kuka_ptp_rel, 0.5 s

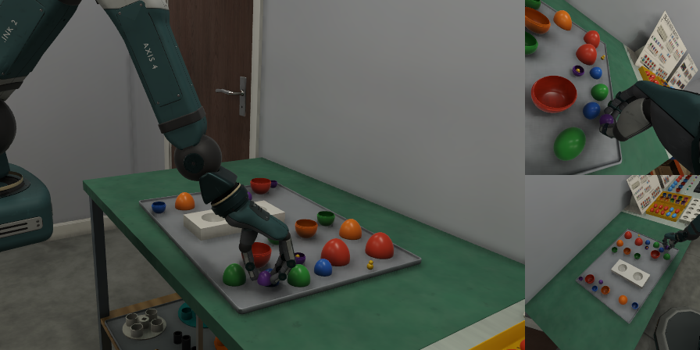R joints 45 29 130 -15 0, 407 -326 40, 0 0 -100, 71 -71 0, 18, tips 15 29 124, 24 62 125, 7 63 125. Torso joints 599. Base. Camera -111 -878 440, 65 71 -28, 75 -67 3

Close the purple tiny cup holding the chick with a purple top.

PTP_REL {A1 -7.68, A2 0.86, A3 -8.41, A4 7.52, A5 -0.04}
GRIP(3.5)
